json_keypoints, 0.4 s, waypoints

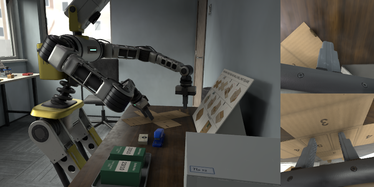R 362 107 17, 45 36 -81, -63 78 0, 44. L 555 262 37, 0 0 -100, 97 -24 0, 0. Base. Camera 496 -993 363, -16 97 -20, 99 16 0
{"right": {"points": [307.7, 63.2, 114.9, 382.2, 81.6, 17.2, 342.1, 131.7, 17.1]}, "left": {"points": [554.8, 262.2, 156.9, 564.9, 259.8, 36.9, 545.4, 264.6, 36.8]}, "base": [0.0, 0.0, 0.000]}

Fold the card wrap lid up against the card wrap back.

{"right": {"points": [308.2, 63.5, 109.9, 382.1, 81.3, 11.6, 341.9, 131.4, 11.5]}, "left": {"points": [558.6, 264.4, 155.6, 568.0, 268.4, 35.6, 549.7, 260.1, 35.6]}}
